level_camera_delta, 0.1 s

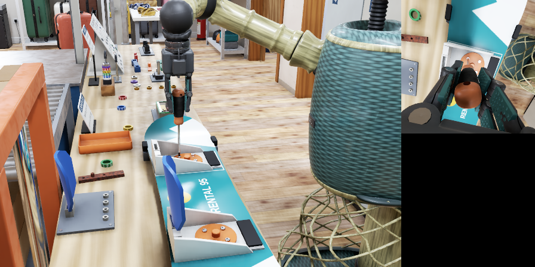R -59 383 1105, 0 100 0, 99 0 15, 30. Base. Camera 600, 0 39 92, 100 0 0

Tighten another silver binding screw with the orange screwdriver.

R500505499501550500491 B500500500
